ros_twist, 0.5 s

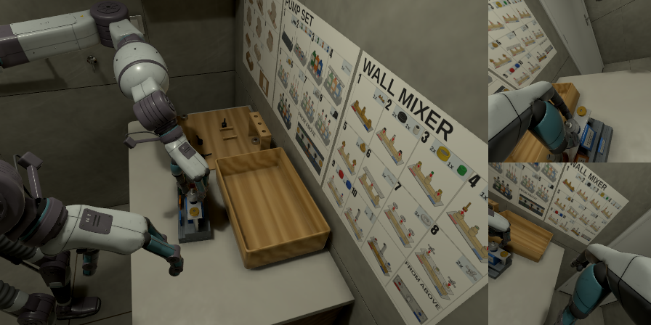R 612 -354 1211, 1 0 -100, 100 0 1, 119, tips 21 -14 152, 30 130 154, 6 130 154. L 700 -50 1042, -1 -1 -100, -79 61 0, 18, tips 22 -31 153, 23 -82 155, 8 -56 78. Camera 765 -637 1711, 10 72 -69, 99 -11 2

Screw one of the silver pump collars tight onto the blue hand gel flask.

right_twist: {linear: {x: 0.000, y: 0.000, z: 0.000}, angular: {x: 0.00, y: 0.00, z: 0.00}}
right_gripper: {position: 0.119}
right_thumb: {thumb_x: 0.000, thumb_y: 0.000, thumb_z: 0.000}
right_index: {index_x: 0.000, index_y: 0.000, index_z: 0.000}
right_middle: {middle_x: 0.000, middle_y: 0.000, middle_z: 0.000}
left_twist: {linear: {x: -0.001, y: 0.002, z: -0.002}, angular: {x: 0.04, y: 0.02, z: 1.90}}
left_gripper: {position: 0.016}
left_thumb: {thumb_x: -0.002, thumb_y: -0.003, thumb_z: 0.001}
left_index: {index_x: -0.001, index_y: -0.002, index_z: -0.001}
left_middle: {middle_x: 0.000, middle_y: 0.004, middle_z: 0.030}
